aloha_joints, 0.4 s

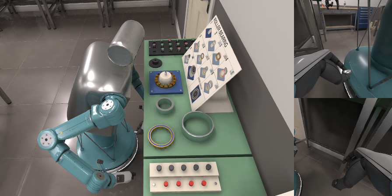R joints -49 10 53 128 102 -59 -43, 210 -382 563, -1 43 -90, 100 0 -1, 42, tips 15 7 124, 15 86 125, 7 44 74. L joints 30 19 -55 75 74 -63 -53, 239 30 326, -63 -4 -77, -6 100 -1, 6, tips 15 -31 124, 16 -60 126, 7 -45 64. Torso joints 24. Base. Camera 357 -808 1637, -3 67 -75, 100 0 -4
[0.518, 0.325, -0.968, 1.301, 1.295, -1.106, -0.927, 0.06, 0.015, -0.031, 0.124, 0.016, -0.060, 0.126, 0.007, -0.045, 0.064, -0.860, 0.176, 0.932, 2.226, 1.784, -1.036, -0.758, 0.44, 0.015, 0.007, 0.124, 0.015, 0.086, 0.125, 0.007, 0.044, 0.074, 0.024, 0.000, 0.000, 0.000]

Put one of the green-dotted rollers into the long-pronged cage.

[0.414, 0.565, -0.958, 1.651, 1.141, -0.978, -0.971, 0.00, 0.018, -0.043, 0.121, 0.018, -0.048, 0.122, 0.007, -0.045, 0.063, -0.860, 0.176, 0.932, 2.226, 1.784, -1.035, -0.757, 0.44, 0.015, 0.007, 0.124, 0.015, 0.086, 0.125, 0.007, 0.044, 0.074, 0.024, 0.000, 0.000, 0.000]
